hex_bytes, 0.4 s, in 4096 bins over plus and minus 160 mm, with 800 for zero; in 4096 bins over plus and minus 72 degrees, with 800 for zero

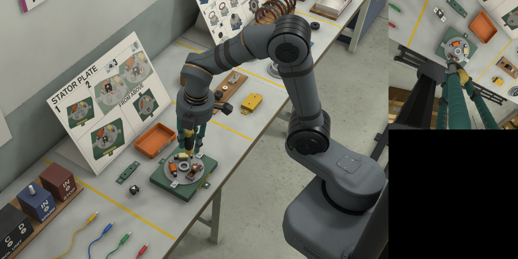R -3 1068 933, -7 100 6, -67 -9 74, 37. Base. Camera 1274, 0 73 68, 100 -1 0

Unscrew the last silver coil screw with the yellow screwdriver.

7D07E47FC8068702B3D46800800800
